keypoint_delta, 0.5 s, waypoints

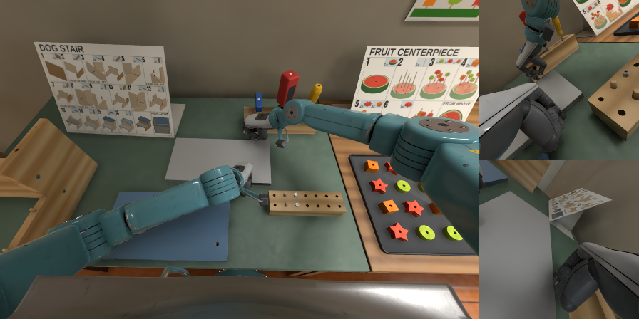R 41 542 456, -12 99 9, -86 -15 49, 0, tips 21 44 80, 18 45 123, 6 43 75. L 28 546 262, 19 98 -7, -16 -4 -99, 0, tips 21 -44 80, 16 -59 127, 6 -44 74. Base. Camera 1369, 0 83 56, 100 0 0

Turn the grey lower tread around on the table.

R498443461500500499500500499t500500500i503486493m500500500 L482439500500500500500500500t500500500i499489501m500500500 B500500500
